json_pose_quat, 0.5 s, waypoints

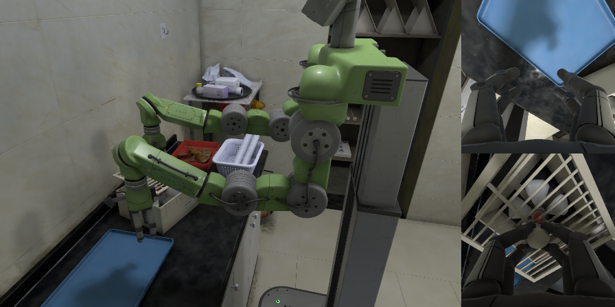R 655 -50 197, 0 2 -100, -83 -56 -1, 6, tips 20 -10 145, 18 12 145, -18 8 145, -18 -10 145. L 539 269 175, 0 0 -100, 66 -75 0, 60, tips 18 38 146, 18 -38 146, -18 -38 146, -18 37 146. Base. Camera 96 934 788, 23 -87 -43, -97 -25 0
{"right": {"position": [0.655, -0.050, 0.197], "rotation": [0.008, -0.882, 0.470, 0.005], "gripper": 0.006, "thumb": [0.020, -0.010, 0.145], "index": [0.018, 0.012, 0.145], "middle": [-0.018, 0.008, 0.145], "ring": [-0.018, -0.010, 0.145]}, "left": {"position": [0.539, 0.269, 0.175], "rotation": [0.000, -0.935, -0.353, 0.002], "gripper": 0.060, "thumb": [0.018, 0.038, 0.146], "index": [0.018, -0.038, 0.146], "middle": [-0.018, -0.038, 0.146], "ring": [-0.018, 0.037, 0.146]}, "base": [0.000, 0.000, 0.000]}

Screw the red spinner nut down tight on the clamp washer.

{"right": {"position": [0.656, -0.050, 0.172], "gripper": 0.000, "thumb": [0.015, 0.014, 0.131], "index": [0.023, -0.029, 0.115], "middle": [-0.013, -0.028, 0.117], "ring": [-0.012, 0.026, 0.121]}, "left": {"position": [0.538, 0.269, 0.175], "rotation": [0.001, -0.936, -0.353, 0.001], "thumb": [0.019, 0.038, 0.146], "ring": [-0.018, 0.038, 0.146]}}
